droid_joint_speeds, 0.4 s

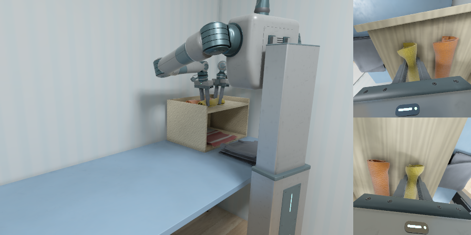R joints 74 47 -83 95 87 -81 -56, 620 -262 290, -4 17 -98, -98 -22 0, 32. L joints 73 6 -85 87 72 -80 3, 589 -132 290, 5 -20 -98, 97 22 0, 30. Torso joints 944. Base. Camera -729 902 563, 83 -51 -22, -52 -86 1

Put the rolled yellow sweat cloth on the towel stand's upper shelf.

[0.01, 0.00, 0.01, 0.00, 0.01, -0.01, 0.00, 0.64, 0.01, 0.00, 0.01, 0.00, 0.01, -0.01, 0.00, 0.65, 0.000, 0.000, 0.000, 0.000]
